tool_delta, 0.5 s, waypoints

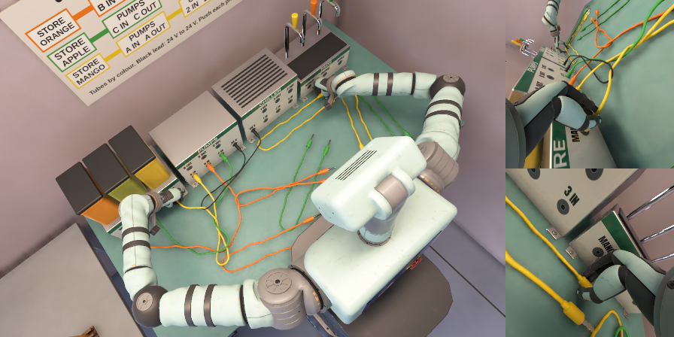R 148 1088 753, 6 99 9, -61 -4 79, 20, tips 13 23 104, 18 55 105, 3 55 105. L -365 1053 339, -10 99 14, -78 1 -63, 7, tips 13 -28 105, 18 -46 106, 3 -50 106. Base. Camera 1104, -10 92 39, 99 10 0

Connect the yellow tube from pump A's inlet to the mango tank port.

R501505503503500499507t500500500i500500500m500514501 L489501503500500500493t506458473i497528481m501517490 B500500500
